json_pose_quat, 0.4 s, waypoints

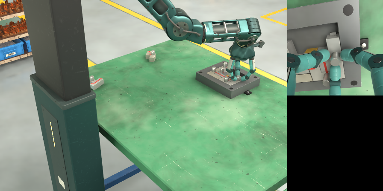R 552 -140 53, 1 3 -100, -63 -77 -3, 20, tips 0 -19 152, 16 9 152, -15 9 152. Base. Camera -535 -999 806, 50 69 -53, 80 -60 -2
{"arm": {"position": [0.552, -0.140, 0.053], "rotation": [0.017, -0.942, 0.336, 0.002], "gripper": 0.020, "thumb": [0.000, -0.019, 0.152], "index": [0.016, 0.009, 0.152], "middle": [-0.015, 0.009, 0.152]}, "base": [0.000, 0.000, 0.000]}

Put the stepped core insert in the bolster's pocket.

{"arm": {"position": [0.552, -0.138, 0.064], "rotation": [0.018, -0.945, 0.328, 0.002], "gripper": 0.035, "thumb": [0.000, -0.025, 0.152], "index": [0.022, 0.013, 0.153], "middle": [-0.022, 0.013, 0.153]}}
